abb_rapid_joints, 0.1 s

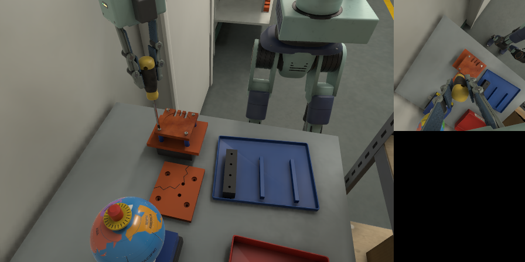R joints 50 42 13 66 -9 73 95, 475 -419 267, 1 -1 -100, -73 68 -1, 32. Torso joints 397. Base. Camera 902 -241 589, -65 -12 -75, -14 99 -3
MoveAbsJ [50.5,42.1,13.1,65.8,-9.1,72.6,95.1], vmax, fine, tool0;
g_MoveTo 31.6;
Set_torso [397.3];
Set_base [0.0,0.0,0.0];

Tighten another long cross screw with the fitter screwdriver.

MoveAbsJ [53.3,42.8,18.5,65.2,-13.3,73.2,70.4], vmax, fine, tool0;
g_MoveTo 23.0;
Set_base [-0.1,0.0,0.0];
